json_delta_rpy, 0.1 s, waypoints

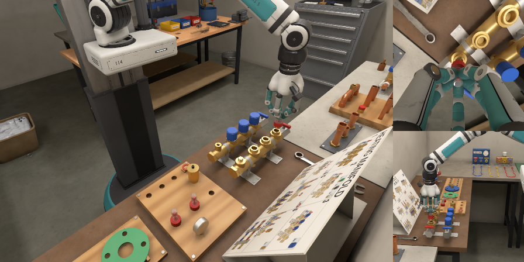R 656 280 150, 0 0 -100, -100 7 0, 11, tips 0 -14 145, 12 -4 146, 7 11 146, -8 11 145, -14 -5 145. Base. Camera 997 -326 585, -64 47 -61, 62 78 -5

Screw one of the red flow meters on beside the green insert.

{"arm": {"position": {"x": -0.1, "y": -1.5, "z": -17.2}, "rotation": {"roll": -0.3, "pitch": 0.0, "yaw": -0.2}, "grip": 0.00, "thumb": {"thumb_x": 0.0, "thumb_y": 7.4, "thumb_z": -3.8}, "index": {"index_x": -10.9, "index_y": 3.8, "index_z": -6.5}, "middle": {"middle_x": -5.6, "middle_y": -8.6, "middle_z": -5.5}, "ring": {"ring_x": 6.1, "ring_y": -8.1, "ring_z": -5.8}, "little": {"little_x": 10.6, "little_y": 3.8, "little_z": -6.3}}, "base": {"forward": -0.5, "left": 0.1, "turn_left": 0.0}}
